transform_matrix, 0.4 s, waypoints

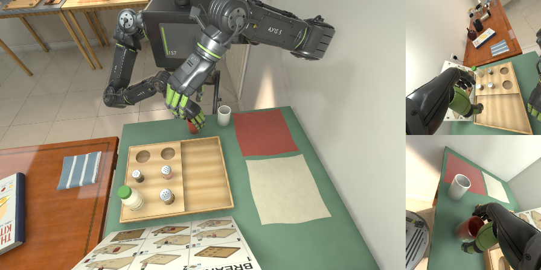R 298 61 828, 0 -1 -100, 27 96 -1, 74, tips 15 3 125, 21 92 126, 4 92 126, -12 93 122, -28 94 108. L 471 96 1112, 0 0 -100, -64 77 0, 52, tips 15 -13 124, 21 -80 126, 4 -80 125, -12 -81 122, -27 -82 109. Base. Camera 818 195 1465, -57 -10 -82, -13 99 -3
right matrix: -0.964 0.267 -0.002 0.298 0.267 0.964 -0.006 0.061 0.001 -0.006 -1.000 0.828; gripper: 0.074; thumb: 0.015 0.003 0.125; index: 0.021 0.092 0.126; middle: 0.004 0.092 0.126; ring: -0.012 0.093 0.122; little: -0.028 0.094 0.108
left matrix: -0.772 -0.636 -0.005 0.471 -0.636 0.772 -0.002 0.096 0.005 0.001 -1.000 1.112; gripper: 0.052; thumb: 0.015 -0.013 0.124; index: 0.021 -0.080 0.126; middle: 0.004 -0.080 0.125; ring: -0.012 -0.081 0.122; little: -0.027 -0.082 0.109
base: 0.000 0.000 0.000

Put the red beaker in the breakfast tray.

right matrix: -0.964 0.267 -0.002 0.298 0.267 0.964 -0.005 0.061 0.000 -0.005 -1.000 0.820; gripper: 0.076; thumb: 0.015 0.002 0.124; middle: 0.004 0.091 0.125; ring: -0.013 0.092 0.122; little: -0.027 0.094 0.107
left matrix: -0.772 -0.635 -0.004 0.472 -0.635 0.772 -0.003 0.096 0.005 0.001 -1.000 1.111; thumb: 0.014 -0.013 0.124; little: -0.028 -0.082 0.109
